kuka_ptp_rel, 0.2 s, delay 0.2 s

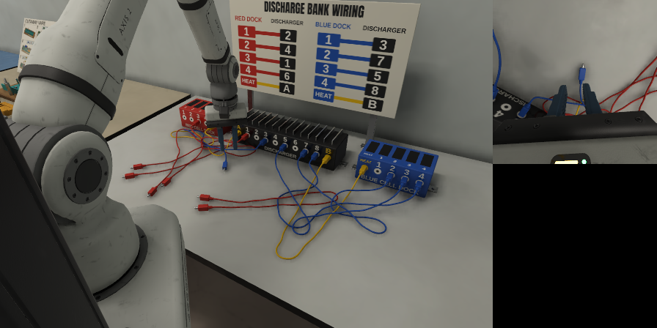R joints 31 46 104 0 30 153, 512 -273 831, 0 0 -100, 8 100 0, 26. Torso joints 533. Base. Camera -309 -173 1316, 82 -15 -56, -21 -98 -4

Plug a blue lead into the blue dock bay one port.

PTP_REL {A1 -0.09, A2 -0.12, A3 0.16, A4 -0.03, A5 -0.06, A6 0.12}
